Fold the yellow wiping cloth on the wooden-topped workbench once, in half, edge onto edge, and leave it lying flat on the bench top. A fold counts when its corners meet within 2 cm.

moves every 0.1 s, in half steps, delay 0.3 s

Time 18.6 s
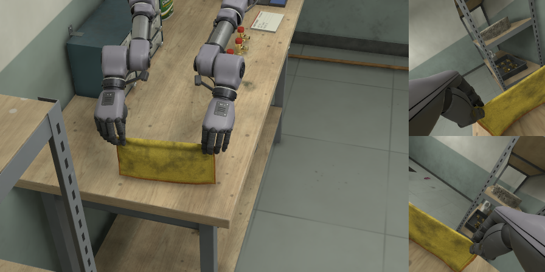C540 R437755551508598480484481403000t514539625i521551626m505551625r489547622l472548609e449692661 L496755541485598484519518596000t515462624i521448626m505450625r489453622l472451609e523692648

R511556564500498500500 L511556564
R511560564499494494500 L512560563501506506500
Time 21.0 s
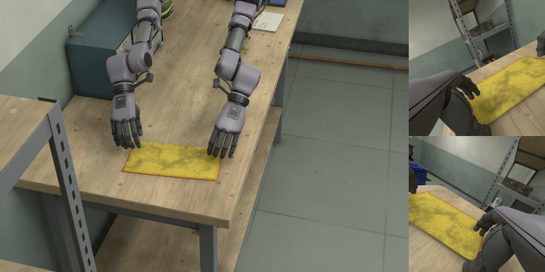C540 R443777581522595479492480402062t515508624i524586626m505585626r486585622l464585610e451710689 L501777570473595489527519595063t515492624i524415625m505415625r486414622l464414609e531710674

R498434501499494494500 L500434500503504505500
R500434500499496494500 L500434500503504505500
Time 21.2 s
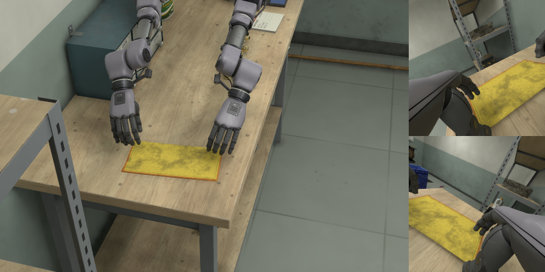C540 R443772581524595479493480402063t515508624i524586626m505586626r486585622l464586610e451710690 L501772570470595489528520594063t515492624i524415625m505415625r486414622l464414609e532710675

R499438498500498496500 L499436498500504504500
R499452498500498496500 L502452499500504504500
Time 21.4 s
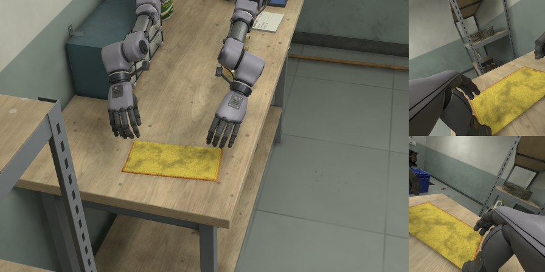C540 R443765581526594479494480402063t515508624i524586626m505586626r486585622l464586610e451711691 L502765570468594490528519594062t515492624i524415625m505415625r486414622l464414609e532711676

R500470500 L501470502
R498484501 L500486500
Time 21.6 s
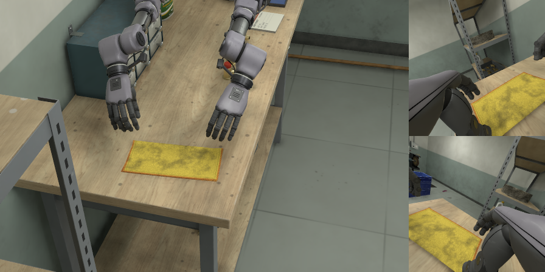C540 R443758581528594479495480402063t515508624i524586626m505586626r486585622l464586610e451711692 L501758570467594491529520594062t515492624i524415626m505415625r486414622l464414609e532711677

R500494500 L500496500
hold
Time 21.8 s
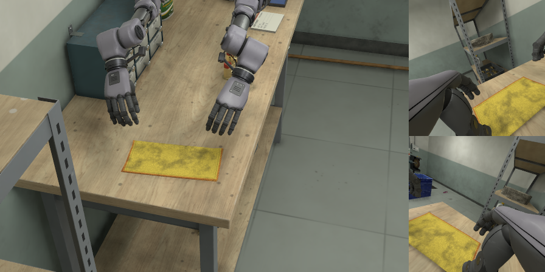C540 R443755581529593480495480402063t515508624i524586626m505586626r486585622l464586610e451711692 L502755570465593491530520593062t515492624i524415626m505415625r486414622l464414609e532711677

hold
L500500500
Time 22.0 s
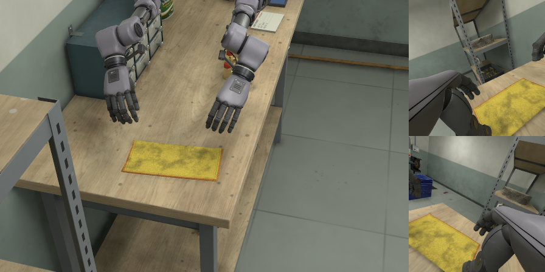C540 R443754581529593480495480402063t515508624i524586626m505586626r486585622l464586610e451711692 L501754570465593491530520593062t515492624i524415626m505415625r486414622l464414609e532711677

hold
hold
